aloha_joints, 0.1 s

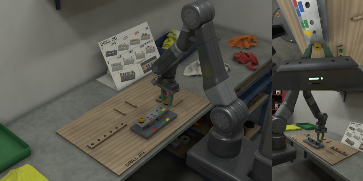R joints 3 35 107 0 38 -85, 447 -85 106, 0 0 -100, 99 -13 0, 39. Torso joints 481. Base. Camera -458 1136 1163, 56 -62 -55, -74 -68 0
[0.050, 0.610, 1.862, -0.004, 0.672, -1.490, 0.35, 0.481, 0.000, 0.000, 0.000]

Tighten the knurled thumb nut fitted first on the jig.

[0.048, 0.609, 1.860, -0.004, 0.674, -1.489, 0.00, 0.481, 0.000, 0.000, 0.000]
